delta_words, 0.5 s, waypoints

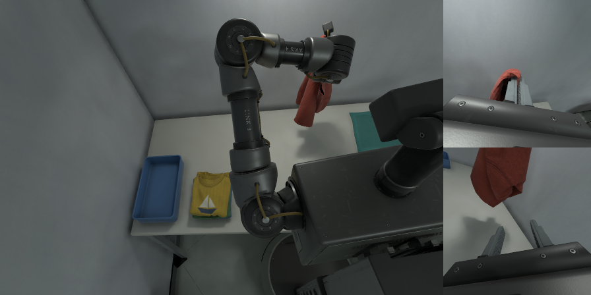R 521 808 666, -69 30 66, 39 -61 69, 54. L 281 515 725, 28 26 93, 96 -1 -29, 4. Base. Camera 1074, -12 83 55, 99 14 0

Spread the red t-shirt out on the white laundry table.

R left 60 down 10 tipnear 4 cw 9 tipleft 16 L down 25 away 15 ccw 6 open 1
